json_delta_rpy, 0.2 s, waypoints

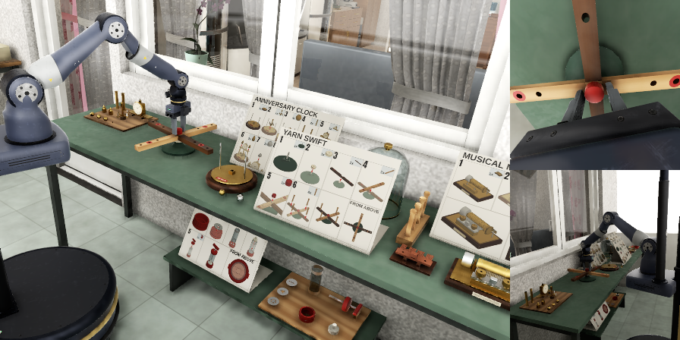R 640 -7 821, 0 0 -100, 95 32 0, 42. Base. Camera -241 -1583 1529, 58 69 -44, 78 -62 6

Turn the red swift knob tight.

{"arm": {"position": {"x": -0.5, "y": 0.4, "z": -0.6}, "rotation": {"roll": 0.0, "pitch": 0.1, "yaw": 30.0}}, "base": {"forward": 0.0, "left": 0.2, "turn_left": 0.0}}
